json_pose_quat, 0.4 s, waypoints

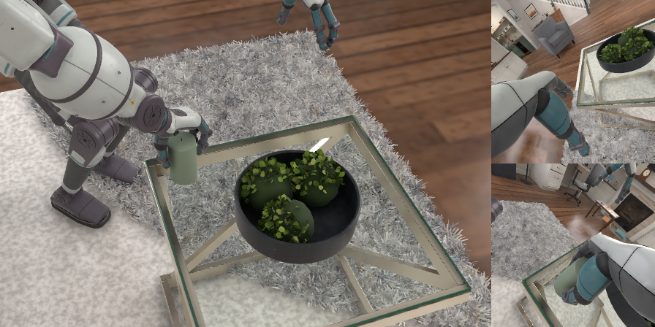R 517 -227 648, 0 0 -100, 34 94 0, 60, tips 22 15 153, 30 94 154, 5 97 155. L 651 166 795, 0 0 -100, -95 30 0, 119, tips 22 14 152, 30 -130 154, 6 -130 154. Camera 1083 -1089 1692, -29 63 -72, 90 44 2
{"right": {"position": [0.517, -0.227, 0.648], "rotation": [0.002, -0.175, -0.985, 0.001], "gripper": 0.060, "thumb": [0.022, 0.015, 0.153], "index": [0.030, 0.094, 0.154], "middle": [0.005, 0.097, 0.155]}, "left": {"position": [0.651, 0.166, 0.795], "rotation": [0.001, -0.591, 0.807, 0.001], "gripper": 0.119, "thumb": [0.022, 0.014, 0.152], "index": [0.030, -0.130, 0.154], "middle": [0.006, -0.130, 0.154]}}

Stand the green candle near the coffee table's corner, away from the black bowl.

{"right": {"position": [0.517, -0.227, 0.657], "rotation": [0.002, -0.175, -0.984, 0.001], "gripper": 0.075, "thumb": [0.021, 0.008, 0.153], "index": [0.030, 0.105, 0.154], "middle": [0.005, 0.106, 0.155]}}
